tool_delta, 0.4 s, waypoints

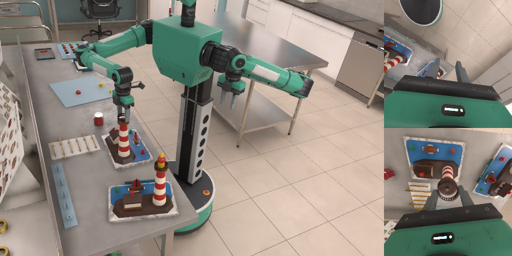R -242 825 1261, 0 100 -1, 67 0 -74, 53. L 221 675 1197, -1 100 2, 78 2 -63, 40. Base. Camera 1085, 6 56 82, 100 -10 0

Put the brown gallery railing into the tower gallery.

R500498500500500500490 L500500500500500500500
